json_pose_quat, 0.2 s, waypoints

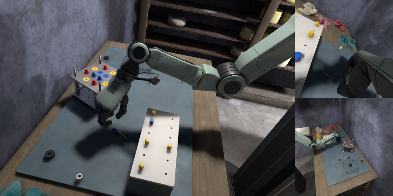R 688 200 947, 0 0 -100, 51 86 0, 11, tips 22 35 129, 23 77 131, 8 53 89, -13 48 79. Base. Camera 547 664 1493, 5 -75 -66, -98 -17 12
{"arm": {"position": [0.688, 0.200, 0.947], "rotation": [0.001, -0.263, -0.965, 0.000], "gripper": 0.011, "thumb": [0.022, 0.035, 0.129], "index": [0.023, 0.077, 0.131], "middle": [0.008, 0.053, 0.089], "ring": [-0.013, 0.048, 0.079]}, "base": [0.000, 0.000, 0.000]}

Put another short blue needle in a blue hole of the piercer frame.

{"arm": {"position": [0.688, 0.200, 0.939], "rotation": [0.001, -0.252, -0.968, 0.000], "gripper": 0.012, "index": [0.023, 0.078, 0.131]}}
